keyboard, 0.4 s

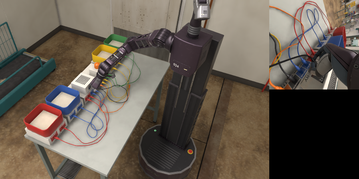R -235 1164 1181, -30 88 38, -41 24 -88, 4, tips 15 26 90, 16 46 92, 5 38 53, -8 36 46, -18 35 42. Base. Camera 1262, 3 70 71, 100 -4 0

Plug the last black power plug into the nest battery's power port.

> a8 w4 x4
